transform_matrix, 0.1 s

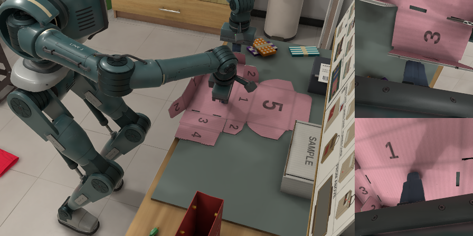R 562 -27 24, 0 35 -94, 1 -94 -35, 0. L 543 187 39, 0 2 -100, -100 0 0, 0. Base. Camera 754 -1030 851, -25 70 -67, 94 33 0
right matrix: 1.000 0.008 0.000 0.562 0.007 -0.936 0.352 -0.027 0.003 -0.352 -0.936 0.024; gripper: 0.000
left matrix: 0.001 -1.000 -0.004 0.543 -1.000 -0.001 0.016 0.187 -0.016 0.004 -1.000 0.039; gripper: 0.000
base: 0.000 0.000 0.000

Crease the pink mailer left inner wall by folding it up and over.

right matrix: 1.000 0.006 -0.007 0.562 0.008 -0.938 0.346 -0.027 -0.004 -0.346 -0.938 0.008
left matrix: -0.005 -1.000 -0.004 0.545 -1.000 0.005 0.000 0.164 0.000 0.004 -1.000 0.056
